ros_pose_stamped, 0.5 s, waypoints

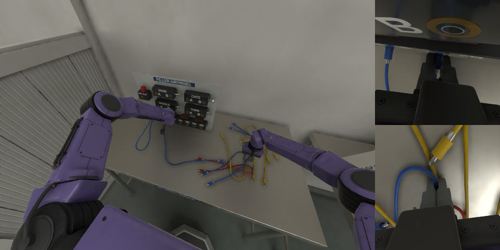R 603 -174 12, 3 0 -100, -4 -100 0, 5. L 680 385 68, 53 36 -77, 3 -91 -41, 13. Base. Head 20 46. Camera 124 28 691, 66 24 -72, 34 -94 0
right_pose: {position: {x: 0.6034, y: -0.1738, z: 0.0124}, orientation: {x: 1.000, y: -0.018, z: 0.014, w: 0.001}}
right_gripper: {position: 0.0055}
left_pose: {position: {x: 0.6799, y: 0.3848, z: 0.0683}, orientation: {x: -0.939, y: 0.041, z: -0.273, w: 0.204}}
left_gripper: {position: 0.0129}
base: {forward: 0.0000, left: 0.0000, turn_left: 0.000}
head: {pan: 0.349, tilt: 0.801}

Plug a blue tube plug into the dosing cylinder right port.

right_pose: {position: {x: 0.6062, y: -0.1738, z: 0.0093}, orientation: {x: 1.000, y: -0.019, z: 0.018, w: 0.001}}
right_gripper: {position: 0.0002}
left_pose: {position: {x: 0.6759, y: 0.3811, z: 0.0740}, orientation: {x: -0.939, y: 0.041, z: -0.273, w: 0.204}}
left_gripper: {position: 0.0249}
head: {pan: 0.346, tilt: 0.802}
